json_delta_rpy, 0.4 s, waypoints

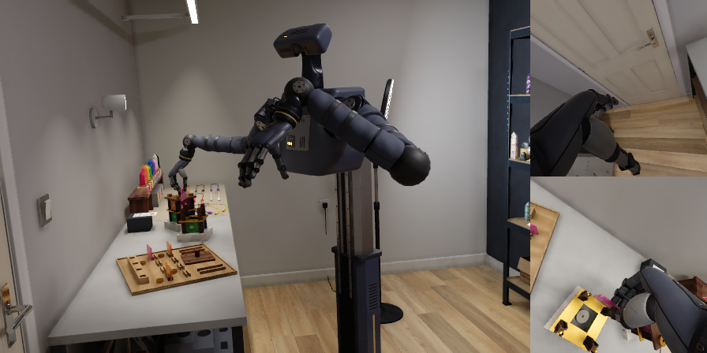R 211 -794 232, -20 12 -97, 81 -54 -23, 1, tips 15 35 125, 20 51 122, 5 50 121, -13 68 122, -28 70 110. L 457 320 436, 0 0 -100, -100 0 0, 96, tips 15 12 123, 21 -106 124, 4 -106 125, -13 -107 122, -28 -104 102. Base. Camera 1071 1307 625, -52 -84 -16, -84 54 -6

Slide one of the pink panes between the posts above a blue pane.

{"right": {"position": {"x": 2.9, "y": 1.6, "z": -18.8}, "rotation": {"roll": 0.4, "pitch": 1.9, "yaw": 2.2}, "grip": 0.00, "thumb": {"thumb_x": 0.1, "thumb_y": 8.0, "thumb_z": -2.1}, "index": {"index_x": -0.2, "index_y": -4.0, "index_z": -1.8}, "middle": {"middle_x": 0.2, "middle_y": -3.4, "middle_z": -1.9}, "ring": {"ring_x": 0.0, "ring_y": 0.1, "ring_z": 0.0}, "little": {"little_x": 0.0, "little_y": 0.2, "little_z": 0.0}}, "left": {"position": {"x": 0.1, "y": 0.3, "z": -0.1}}}
